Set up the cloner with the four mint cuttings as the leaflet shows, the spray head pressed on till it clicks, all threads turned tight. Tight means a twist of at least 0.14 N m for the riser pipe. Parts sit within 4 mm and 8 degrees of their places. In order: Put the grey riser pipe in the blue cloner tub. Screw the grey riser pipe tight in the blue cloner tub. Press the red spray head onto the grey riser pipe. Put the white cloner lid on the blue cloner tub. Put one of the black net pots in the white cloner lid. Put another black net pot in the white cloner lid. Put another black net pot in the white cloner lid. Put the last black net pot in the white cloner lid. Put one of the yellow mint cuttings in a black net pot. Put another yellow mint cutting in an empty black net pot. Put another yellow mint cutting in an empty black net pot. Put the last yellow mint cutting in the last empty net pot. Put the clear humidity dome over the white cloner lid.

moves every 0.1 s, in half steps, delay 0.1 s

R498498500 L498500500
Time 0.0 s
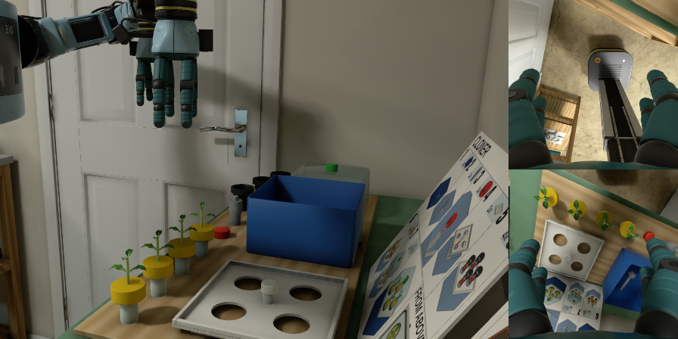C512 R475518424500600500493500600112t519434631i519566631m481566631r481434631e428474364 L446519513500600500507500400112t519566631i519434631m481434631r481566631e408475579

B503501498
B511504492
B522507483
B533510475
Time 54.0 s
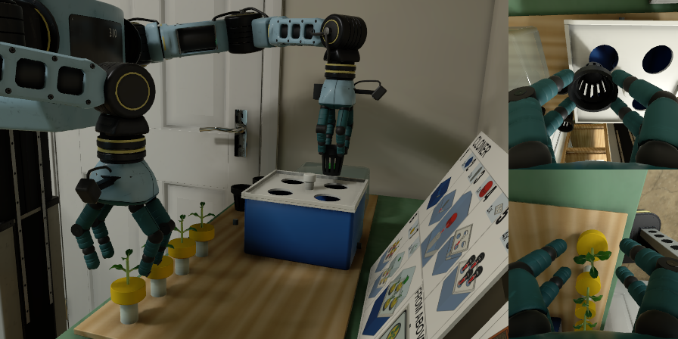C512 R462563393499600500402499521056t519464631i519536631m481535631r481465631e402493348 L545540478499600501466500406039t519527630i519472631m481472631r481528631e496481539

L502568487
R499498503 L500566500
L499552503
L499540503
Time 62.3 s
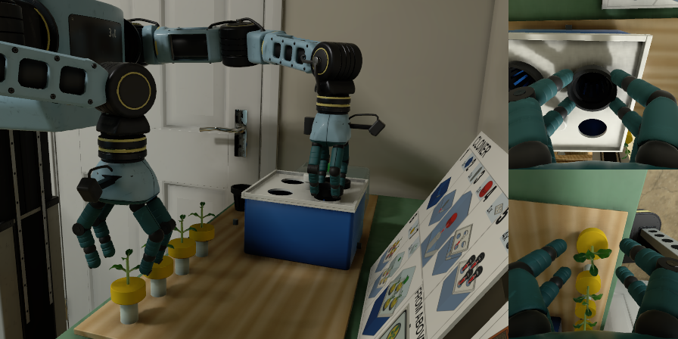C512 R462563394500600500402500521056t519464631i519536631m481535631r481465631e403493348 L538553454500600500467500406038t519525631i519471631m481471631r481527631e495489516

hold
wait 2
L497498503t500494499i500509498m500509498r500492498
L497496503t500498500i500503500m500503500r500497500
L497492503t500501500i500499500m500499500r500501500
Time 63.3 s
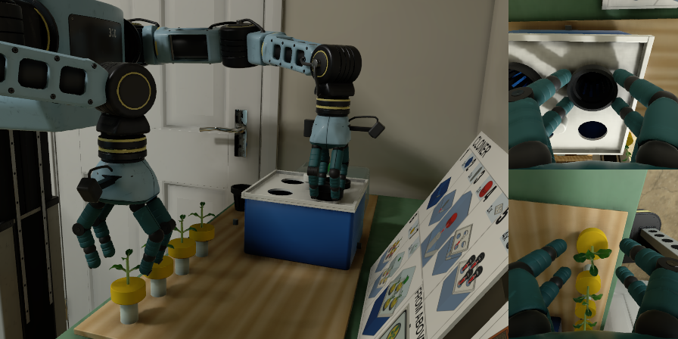C512 R462563394499600500402500521056t519464631i519536631m481535631r481465631e403493348 L539553454500600500467500406045t519529631i519468631m481468631r481530631e495489517

L466442556500486500500t499509500i500493500m500493500r500508500e510450573
L448450588500468500500r500503500
L434464614501446502500
L426480627501426502500
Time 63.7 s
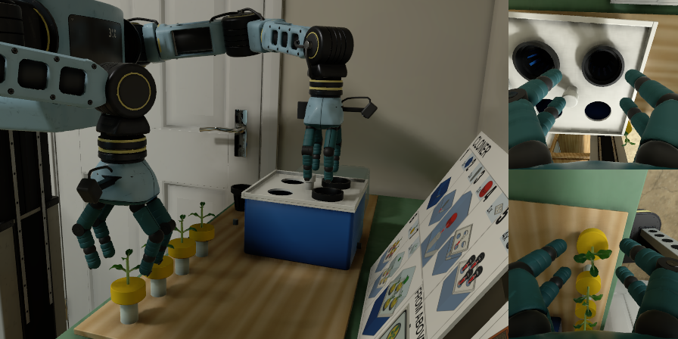C512 R462563393499600500402500521056t519464631i519536631m481535631r481465631e403493348 L535545460501600500473500404067t519542631i519458631m481458631r481541631e496482527

L422492629501412502500
L423498626501404502500
L423504626501402504500
L424508624499400504500
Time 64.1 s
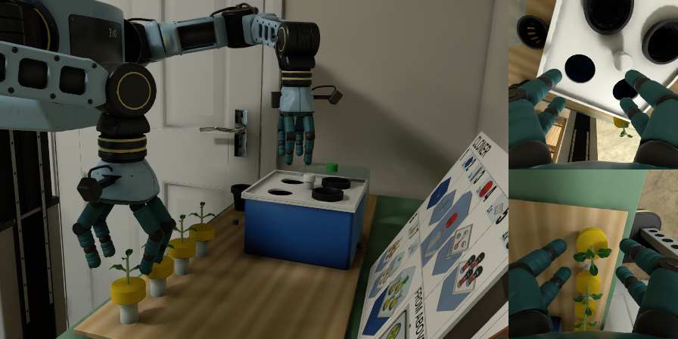C512 R462563394500600500402500521056t519464631i519536631m481535631r481465631e403493348 L523543480502600500517500401067t518542631i519458631m481458631r481541631e493477550

L424514624499400504500
L424524624501400504500
L425534621501402504500
L429554618501412504500e425530600
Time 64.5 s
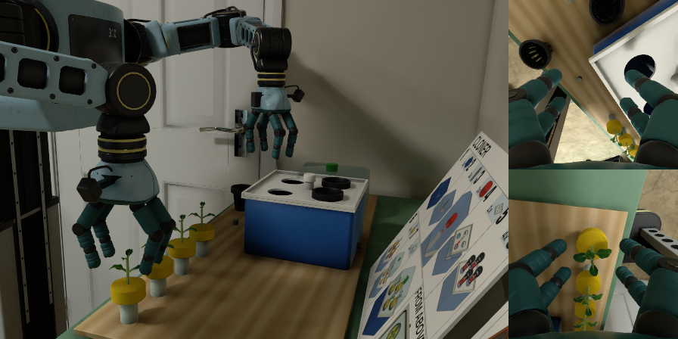C512 R462563394500600500402500521056t519464631i519536631m481535631r481465631e403493348 L511544499501600499566499425067t518542631i519458631m481458631r481541631e484477570

L432570610501426504500e421534591
L443584587501446502500
L458588563501466502500
L474576536
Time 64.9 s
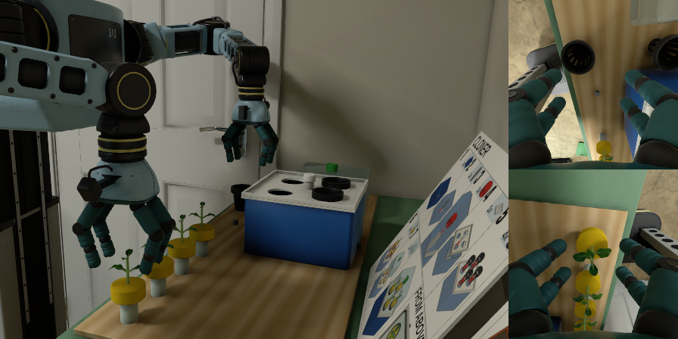C512 R462563394500600500402500521056t519464631i519536631m481535631r481465631e403493348 L501554516500600499592499460067t518542631i519458631m481458631r481541631e472482586

L486556520503492501500
L494532506
hold
hold
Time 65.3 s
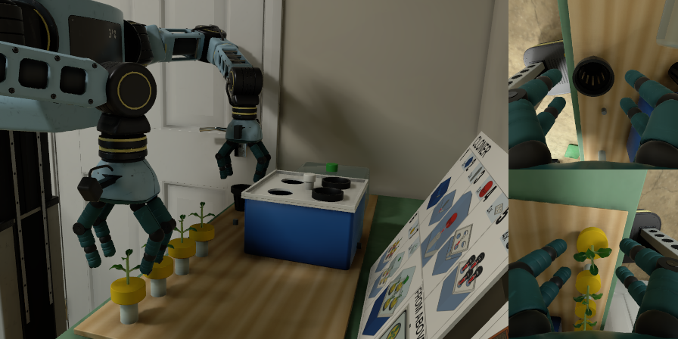C512 R463563394500600500402500521056t519464631i519536631m481535631r481465631e403493348 L498564521500600500594500467067t518542631i519458631m481458631r481541631e469486588

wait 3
L498500501
hold
hold
L497500499
hold
hold
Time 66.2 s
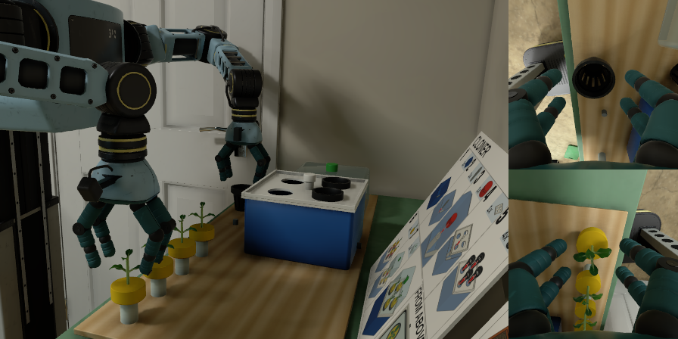C512 R462563394499600500402500521056t519464631i519536631m481535631r481465631e403493348 L498565521500600500594500467067t518542631i519458631m481458631r481541631e470487588

hold
L499512503t500495500i500505500m500504500r500495500
L499524503
L499534503t500495500m500505500r500495500
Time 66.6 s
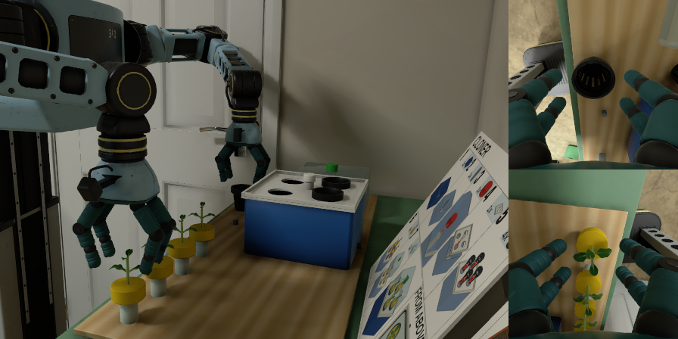C512 R462563394499600500402500521056t519464631i519536631m481535631r481465631e403493348 L498566521500600500594500467066t518541631i519459631m481459631r481541631e470487588

L499534503t500495500i500505500m500505500r500495500
L499526503t500495500i500505500m500505500r500495500
Lt500495500i500505500m500505500r500495500
L498506501t500495500i500505500m500505500r500495500
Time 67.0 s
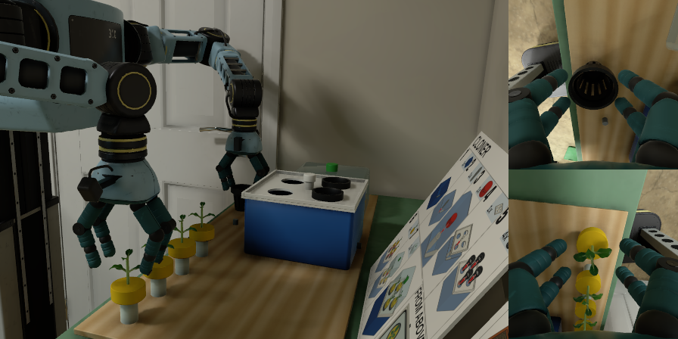C512 R462563394499600500402500521056t519464631i519536631m481535631r481465631e403493348 L498571521500600500594501467052t518534631i519465631m481465631r481534631e471488587

Lt500495500i500505500m500505500r500495500
Lt500495500i500505500m500505500r500495500
L498498501t500495500i500505500m500505500r500495500
L498490501t500498499i500504499m500504499r500497499
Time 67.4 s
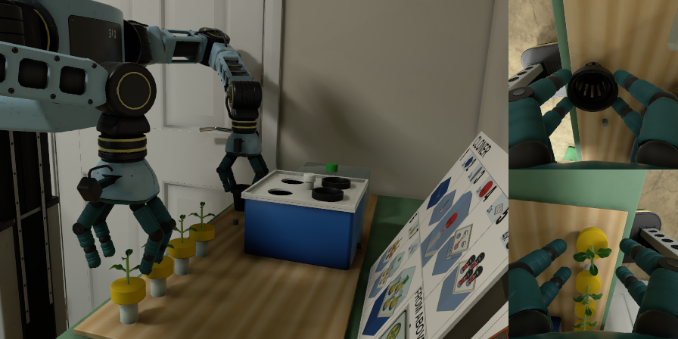C512 R462563394500600500402500521056t519464631i519536631m481535631r481465631e403493348 L498572521500600500594500467043t518529631i519469631m481469631r481530631e471489587

L498478501t500494499i500510498m500510498r500491498
L499450498t500490498i500517496m500516496r500484496
L501422496t500489497i500518495m500517495r500483495
L508388487m500516496r500483496e496464499
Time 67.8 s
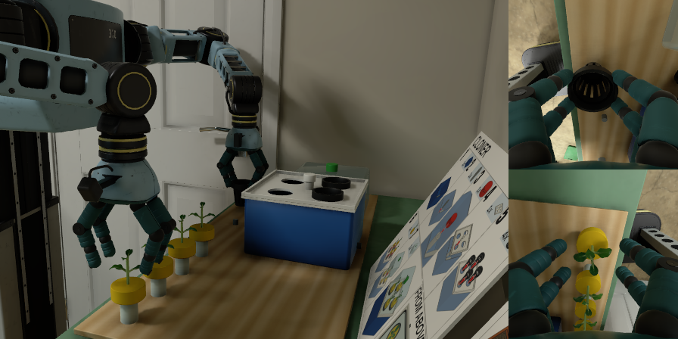C512 R462563394499600500402500521056t519464631i519536631m481535631r481465631e403493348 L498569521500600500594500467040t518527631i519471631m481471631r481528631e470488587

L518366473e507450489
L535362448i500516496
L552374423
L568406396
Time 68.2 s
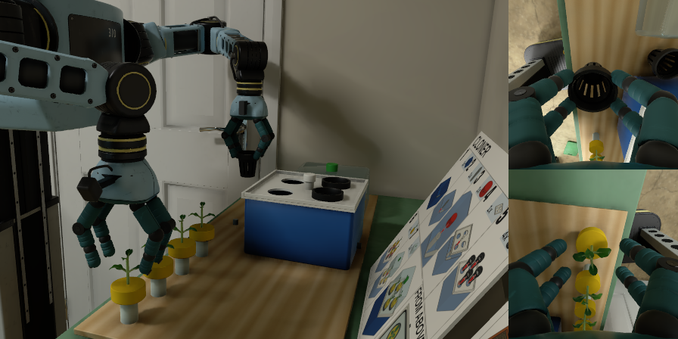C512 R462563394499600500402500521056t519464631i519536631m481535631r481465631e403493348 L501550517500600500594500467038t519526630i519472631m481472631r481528631e471481586

L580440377
L585472367
L585494367
L572516384e556498379
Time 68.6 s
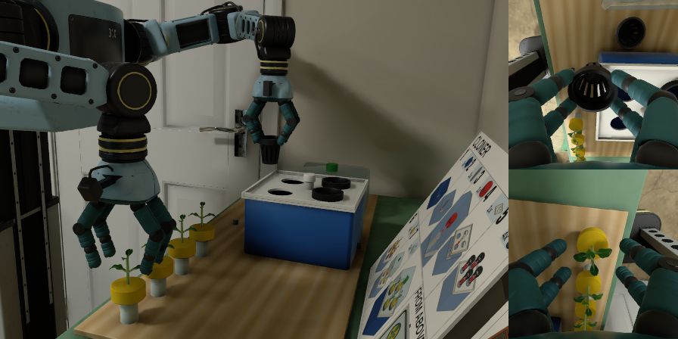C512 R463563394499600500402500521056t519464631i519536631m481535631r481465631e403493348 L515538497499600501594501467037t519526630i519472631m481473631r481528631e484474570

L557534408
L535552443497500497500
L518564473
L506564492
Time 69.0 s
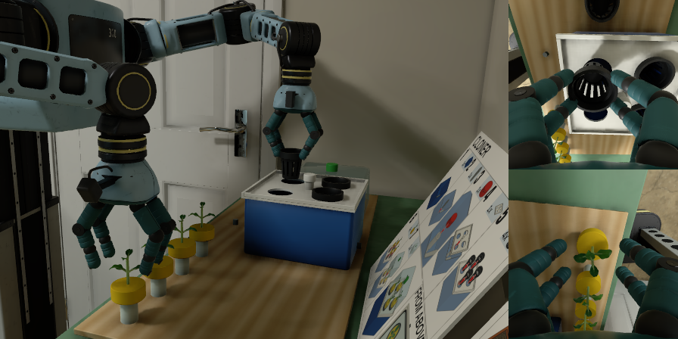C512 R462563393500600500402500521056t519464631i519536631m481535631r481465631e403493348 L524543483499600501594502467037t519525630i519472631m481474631r481528631e492475552

L500560500
L498548501
L499536503
Lt500494499i500517496m500511497
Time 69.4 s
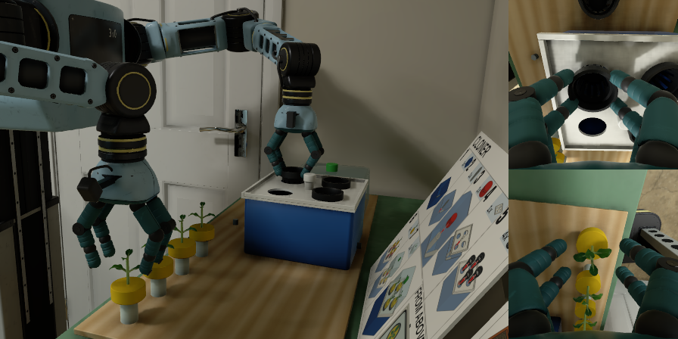C512 R462563394500600500402500521056t519464631i519536631m481535631r481465631e403493348 L525552482500600500594501467036t519524630i519472631m481475630r481528631e494479550

L499510503
hold
Li500515496
hold
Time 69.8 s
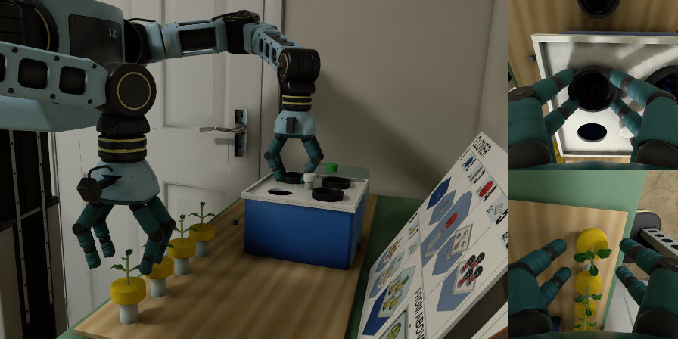C512 R462563394500600500402500521056t519464631i519536631m481535631r481465631e403493348 L525555482500600500594500467035t519524630i519473631m481475630r481528631e494480550

hold
hold
Li500516496
L497498503
hold
Li500517495
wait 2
L499498503t500498499i500508498m500505499r500492498
L499496503t500499500i500499500m500499500r500499500
L499494503t500502500i500498500m500498500r500502500
